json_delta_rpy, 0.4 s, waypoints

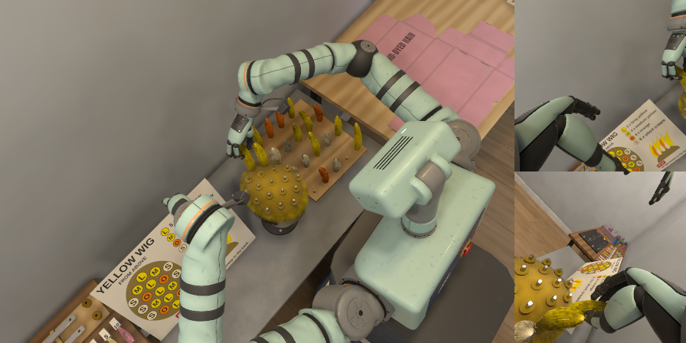R 504 49 371, -4 5 -100, 7 100 4, 17, tips 15 25 104, 21 54 105, 5 57 106. L 419 276 540, 0 0 -100, -100 0 0, 81, tips 13 10 103, 18 -89 104, 3 -90 105. Base. Camera 93 340 1302, 34 -26 -91, -78 -61 -12

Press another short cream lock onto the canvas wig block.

{"right": {"position": {"x": -12.0, "y": -3.6, "z": 18.7}, "grip": 0.27, "thumb": {"thumb_x": -1.0, "thumb_y": -3.5, "thumb_z": 0.0}, "index": {"index_x": 0.0, "index_y": 2.0, "index_z": 0.0}, "middle": {"middle_x": 0.0, "middle_y": 0.3, "middle_z": 0.0}}, "left": {"position": {"x": 0.2, "y": -0.4, "z": -0.2}}, "base": {"forward": 0.9, "left": 0.1, "turn_left": 0.0}}
